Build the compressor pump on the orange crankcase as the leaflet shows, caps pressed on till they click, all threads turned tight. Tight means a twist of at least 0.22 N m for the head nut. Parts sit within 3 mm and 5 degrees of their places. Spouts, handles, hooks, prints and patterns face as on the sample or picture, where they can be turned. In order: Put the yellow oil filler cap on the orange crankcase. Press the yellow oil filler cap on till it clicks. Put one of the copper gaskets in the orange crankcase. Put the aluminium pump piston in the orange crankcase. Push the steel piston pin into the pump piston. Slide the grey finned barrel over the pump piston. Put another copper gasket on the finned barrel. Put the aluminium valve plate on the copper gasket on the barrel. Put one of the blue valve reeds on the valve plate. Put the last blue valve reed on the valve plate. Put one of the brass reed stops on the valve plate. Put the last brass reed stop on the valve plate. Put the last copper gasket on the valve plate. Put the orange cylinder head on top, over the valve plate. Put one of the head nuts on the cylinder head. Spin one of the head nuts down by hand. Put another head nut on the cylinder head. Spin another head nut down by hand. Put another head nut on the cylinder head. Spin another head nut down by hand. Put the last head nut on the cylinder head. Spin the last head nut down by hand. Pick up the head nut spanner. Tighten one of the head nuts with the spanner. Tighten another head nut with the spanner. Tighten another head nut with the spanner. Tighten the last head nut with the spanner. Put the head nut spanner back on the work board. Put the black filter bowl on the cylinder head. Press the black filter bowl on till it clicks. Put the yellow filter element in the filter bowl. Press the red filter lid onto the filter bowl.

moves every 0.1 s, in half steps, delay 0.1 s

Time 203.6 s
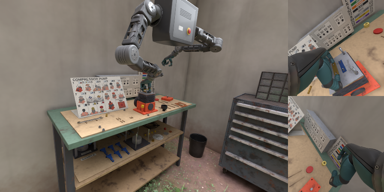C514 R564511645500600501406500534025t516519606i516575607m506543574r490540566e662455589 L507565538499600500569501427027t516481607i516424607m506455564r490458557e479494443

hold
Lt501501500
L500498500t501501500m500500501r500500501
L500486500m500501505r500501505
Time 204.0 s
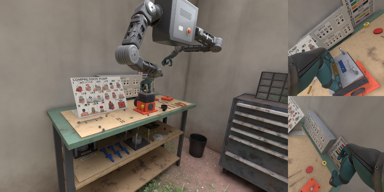C514 R564511645500600501406500534025t516519606i516575607m506543574r490540566e662455589 L507565538499600500569501427030t516483607i516422607m506455565r490458557e479494443

L500472500m500500506r500502506
L500452500m500500506r500502506
L500438500m500501505r500501504
L500436498r500500503e492492494
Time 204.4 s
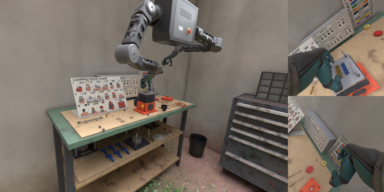C514 R564511645500600501406500534025t516519606i516575607m506543574r490540566e662455589 L507557538499600500569501427030t516484607i516422607m506456571r490460564e478493442

L500444498e492496498
L500458500m500500501e496498500
L500474500
L502488500
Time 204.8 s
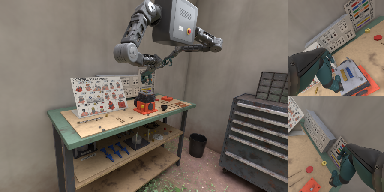C514 R564511645500600501406500534025t516519606i516575607m506543574r490540566e662455589 L507547538499600500569501427029t516484607i516422607m506457574r490460566e477492441

hold
hold
hold
B500501499
B500508492
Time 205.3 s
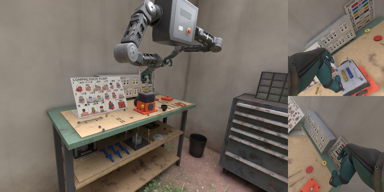C514 R564511645500600501406500534025t516519606i516575607m506543574r490540566e662455589 L507546538499600500569501427029t516484607i516422607m506457574r490460566e477492441

B501521480
L496500498 B502536465
B501549453
B499558445
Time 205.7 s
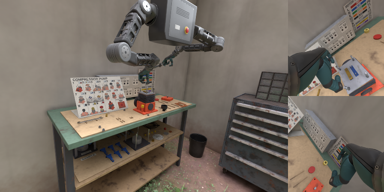C514 R565511635500600501409500542025t516519606i516575607m506543574r490540566e658455571 L499546533499600500562501422029t516484607i516422607m506457574r490460566e461492439

B497563441
B495562441
B493556446
B492545455
